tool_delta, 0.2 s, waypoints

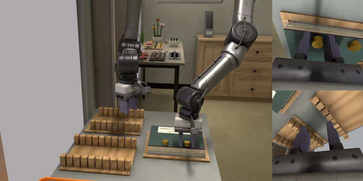R -27 420 1021, 0 100 0, -62 0 -79, 38. L 190 529 956, 0 100 0, -99 0 17, 33. Camera 593, 0 32 95, 100 0 0

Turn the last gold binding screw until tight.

R500500500 L499500500500500450500
